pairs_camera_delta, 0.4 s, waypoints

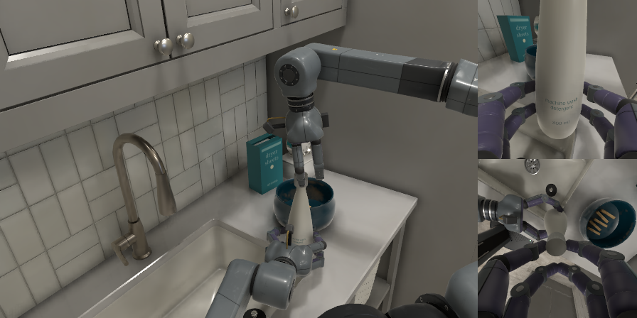R 175 38 924, 19 87 46, 10 -48 87, 26, tips 22 -24 175, 22 21 175, -22 7 175, -22 -6 175. L 162 223 1016, 33 -14 93, 94 11 -32, 65, tips 22 44 175, 22 -40 175, -22 -44 175, -22 47 176. Camera 1678, -7 -88 -48

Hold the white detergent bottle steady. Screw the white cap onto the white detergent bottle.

R: position x=+0 y=+3 z=+6 rotation rx=-1.0 ry=-12.4 rz=-6.8 grip=-15 thumb thumb_x=+0 thumb_y=+19 thumb_z=-7 index index_x=+0 index_y=-28 index_z=-12 middle middle_x=+0 middle_y=-28 middle_z=-16 ring ring_x=+0 ring_y=+28 ring_z=-16 | L: position x=-1 y=-1 z=-1 rotation rx=+0.0 ry=-0.2 rz=-0.2 grip=-14 thumb thumb_x=+0 thumb_y=-15 thumb_z=-3 index index_x=+0 index_y=+25 index_z=-6 middle middle_x=+0 middle_y=+25 middle_z=-6 ring ring_x=+0 ring_y=-27 ring_z=-6
